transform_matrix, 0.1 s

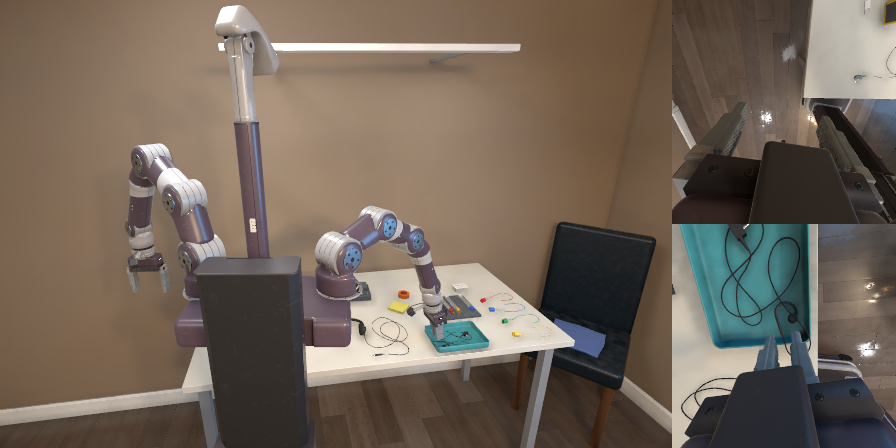R 366 -563 842, 5 -21 -98, -96 -27 0, 20. L 245 463 1116, 0 0 -100, 0 -100 0, 94. Base. Camera -851 -211 1711, 95 3 -32, 2 -100 -2
right matrix: 0.263 -0.963 0.054 0.366 -0.941 -0.269 -0.207 -0.563 0.214 0.004 -0.977 0.842; gripper: 0.020
left matrix: 1.000 0.000 -0.002 0.245 0.000 -1.000 0.001 0.463 -0.002 -0.001 -1.000 1.116; gripper: 0.094
base: 0.000 0.000 0.000

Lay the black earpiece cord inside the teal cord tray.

right matrix: 0.264 -0.963 0.054 0.366 -0.941 -0.269 -0.207 -0.564 0.214 0.004 -0.977 0.838
left matrix: 1.000 0.000 -0.001 0.245 0.000 -1.000 0.001 0.463 -0.001 -0.001 -1.000 1.116
